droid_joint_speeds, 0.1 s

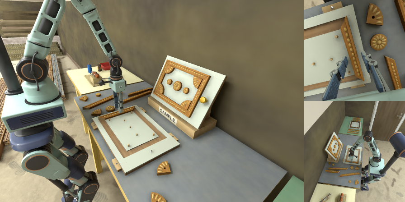R joints 7 25 -3 132 4 23 -14, 376 -61 47, 0 0 -100, -1 100 0, 47. Torso joints 387. Base. Camera 69 -837 558, 50 71 -49, 83 -56 4

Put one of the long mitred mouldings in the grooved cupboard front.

[-0.33, 0.10, 0.03, -0.49, -0.04, 0.37, 0.28, 0.66, 0.000, 0.000, 0.000, 0.00]
